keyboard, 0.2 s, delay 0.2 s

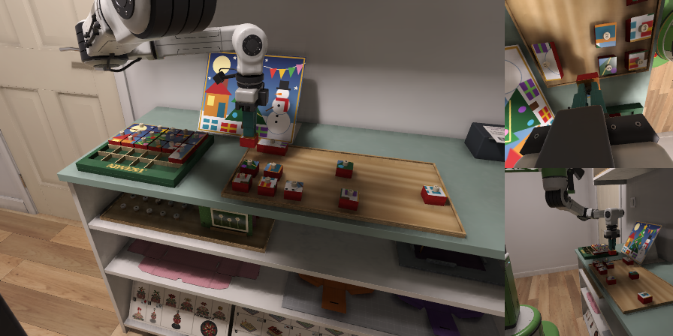R -6 356 771, 0 100 0, -26 0 -97, 12. Base. Camera 467, 0 52 85, 100 0 0

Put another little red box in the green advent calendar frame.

> a46 w5 x12
